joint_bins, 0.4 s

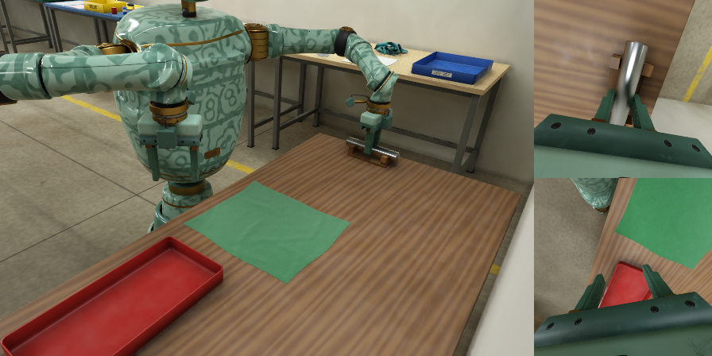R joints 122 64 -104 118 -115 113 -118, 422 -300 168, 0 0 -100, 72 69 0, 67. L joints 98 63 -100 101 117 -96 70, 482 359 35, 0 0 -100, -7 100 0, 30. Torso joints 301. Base. Camera 1047 -684 571, -60 62 -50, 71 70 2

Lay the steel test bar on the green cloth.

127 134 127 129 125 127 134 148 137 130 130 133 138 116 134 1 128 128 128 128
